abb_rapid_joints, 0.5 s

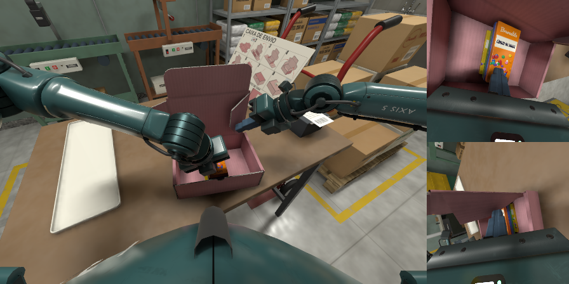R joints 96 54 -99 117 -86 38 -121, 466 -78 142, 31 65 -69, 15 -75 -64, 0. L joints 100 24 -106 125 -115 67 -58, 385 1 73, 37 -23 -90, 18 -93 31, 0. Torso joints 319. Base. Head 0 46. Camera 109 0 448, 70 0 -72, 0 -100 0
T_ROB_R: MoveAbsJ [96.4,54.3,-99.4,117.1,-86.2,38.4,-120.6], vmax, fine, tool0;
T_ROB_R: g_MoveTo 0.0;
T_ROB_L: MoveAbsJ [99.8,24.2,-106.3,125.0,-115.4,66.6,-58.0], vmax, fine, tool0;
T_ROB_L: g_MoveTo 0.0;
Set_torso [318.9];
Set_base [0.0,0.0,0.0];
Set_head [0.0,45.8];

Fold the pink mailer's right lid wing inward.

T_ROB_R: MoveAbsJ [95.7,48.7,-99.9,113.4,-95.1,35.2,-112.5], vmax, fine, tool0;
T_ROB_R: g_MoveTo 0.5;
T_ROB_L: MoveAbsJ [99.1,24.0,-107.0,124.6,-115.9,66.4,-58.1], vmax, fine, tool0;
Set_base [0.1,0.0,0.0];
